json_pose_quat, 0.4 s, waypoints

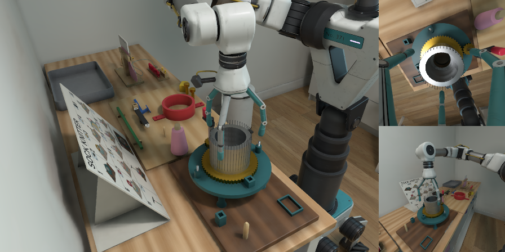R 475 -11 178, -1 1 -100, -82 -58 0, 150, tips 0 -81 199, 71 41 199, -70 41 199. Base. Camera 863 452 648, -41 -70 -58, -85 53 -5
{"arm": {"position": [0.475, -0.011, 0.178], "rotation": [0.001, -0.888, 0.461, 0.004], "gripper": 0.150, "thumb": [0.000, -0.081, 0.199], "index": [0.071, 0.041, 0.199], "middle": [-0.070, 0.041, 0.199]}, "base": [0.000, 0.000, 0.000]}

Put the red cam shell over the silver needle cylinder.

{"arm": {"position": [0.471, -0.034, 0.228], "rotation": [0.002, -0.879, 0.476, 0.005], "index": [0.070, 0.040, 0.199], "middle": [-0.070, 0.041, 0.200]}}
